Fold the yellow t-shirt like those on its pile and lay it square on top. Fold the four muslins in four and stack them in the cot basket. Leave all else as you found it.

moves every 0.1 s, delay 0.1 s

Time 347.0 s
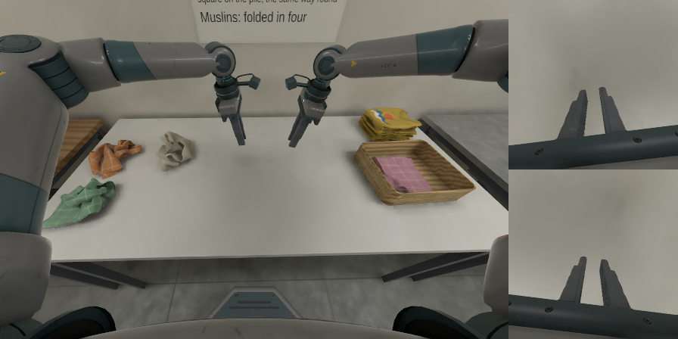C550 R534604375479598501505500600025e614519323 L489604377517598499496500400023e404530335 E500549

hold
hold
hold
hold
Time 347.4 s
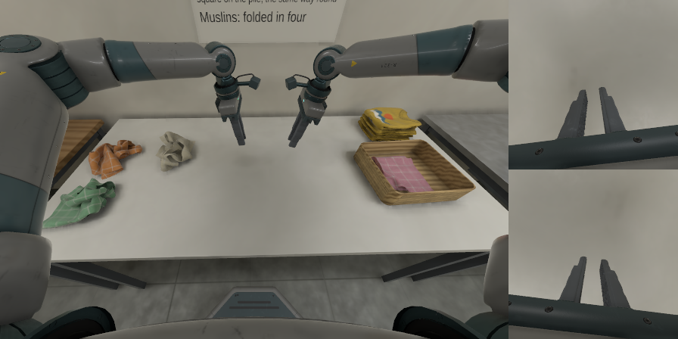C550 R534604375479598501505500600025e614519323 L489604377517599499496500400023e404530335 E500549

L494497501501501501503
L486494504501503502504
L471490509502507503500
L458487514503511505503
L447486519504514506500e481495491
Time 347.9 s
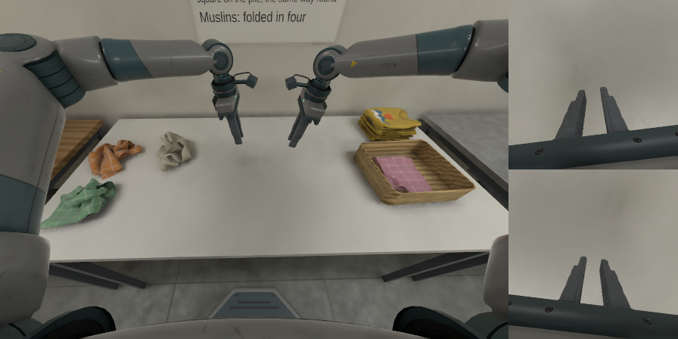C550 R534604375479598501505500600025e614519323 L485603379515599500493501400027e402530334 E500549

L441487522504515507503e481493490
L439489525505516508500
L439491527505516508500
L440494528505516508500
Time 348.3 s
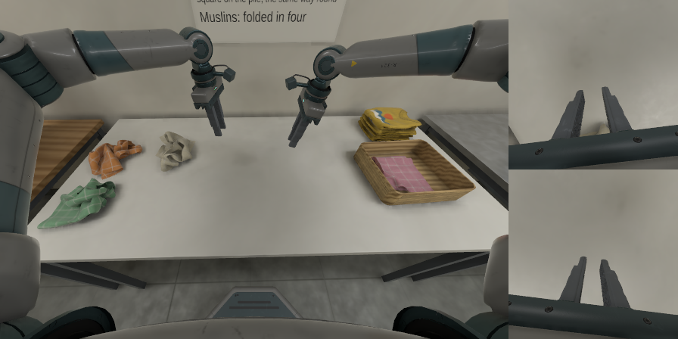C550 R534604375479598501505500600025e614519323 L466599386508600502475504403033e395528330 E500549

L440496529505516508505
L441499530504517509500e492502496
L442502531504518510500e497503500
L444506533503519511500e501504501
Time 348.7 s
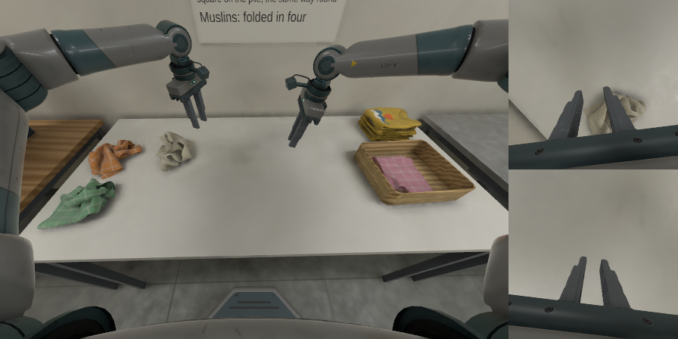C550 R534604375479598501505500600025e614519323 L448597395501600506459506409038e389528328 E500549

L446510533503519510504
L451512532503517509500
L458512528503514508500
L470509520502510506500
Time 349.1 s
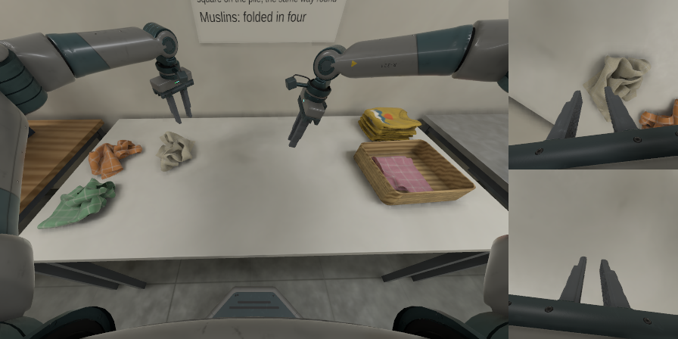C550 R534604375479598501505500600025e614519323 L427600408491599511437503422042e388530328 E500549

L481505513502507505500
L491502507
hold
hold
